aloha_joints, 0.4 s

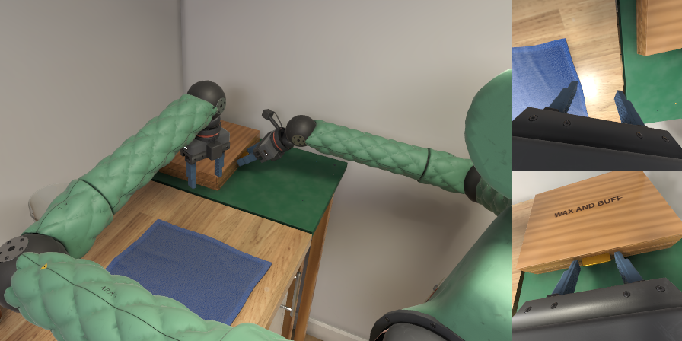R joints 44 51 -49 100 53 -47 14, 910 -307 951, 69 34 -64, 45 -89 0, 64. L joints 76 20 -74 94 76 -101 73, 782 -68 1046, 1 0 -100, 3 -100 0, 69. Torso joints 741. Base. Camera 15 464 1719, 61 -55 -57, -64 -77 6
[1.320, 0.341, -1.296, 1.643, 1.330, -1.764, 1.270, 0.63, 0.772, 0.896, -0.847, 1.745, 0.924, -0.827, 0.242, 0.58, 0.741, 0.000, 0.000, 0.000]

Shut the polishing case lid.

[1.320, 0.341, -1.296, 1.645, 1.330, -1.765, 1.271, 0.63, 0.766, 0.973, -0.815, 1.846, 0.957, -0.863, 0.274, 0.58, 0.741, 0.000, 0.000, 0.000]
